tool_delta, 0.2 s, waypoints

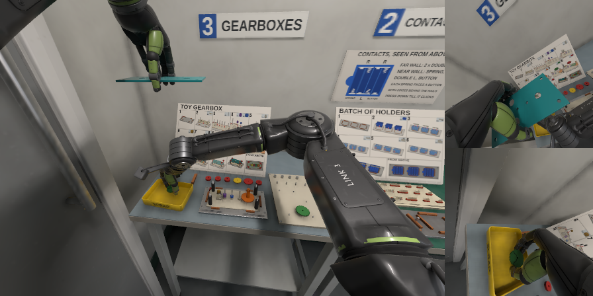R -177 402 422, 0 100 3, -64 -3 77, 33, tips 15 23 124, 24 70 125, 6 71 125, -10 43 56, -22 42 51. L -137 51 399, 0 100 -1, 0 -1 -100, 76, tips 15 -3 125, 21 -94 126, 4 -93 125, -12 -93 122, -27 -93 107. Base. Camera 445, 0 50 87, 100 0 0

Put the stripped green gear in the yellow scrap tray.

R500500500500500500485t501510498i499495499m500494498r500500500l501500500 L500500500500500500485t499487501i500510501m500500500r500503500l500498499 B500500500
